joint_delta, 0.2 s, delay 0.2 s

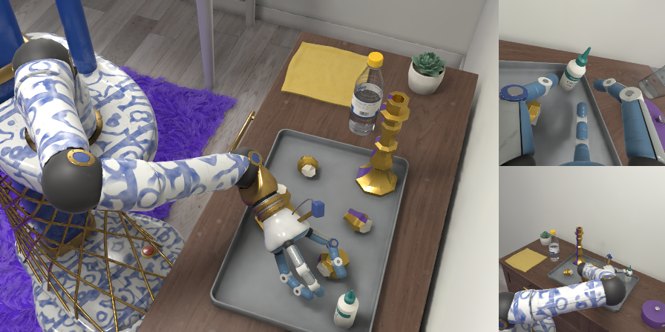R joints 31 78 66 113 25 -80 26, 691 87 879, 88 -19 -43, -21 -98 -1, 55, tips 0 -49 146, 25 14 148, -25 14 148. Torso joints 521. Base. Camera 939 -371 1835, -42 47 -77, 74 67 0

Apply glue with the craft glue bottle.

R496504496486497509498489i492496499m508495498 B500500500
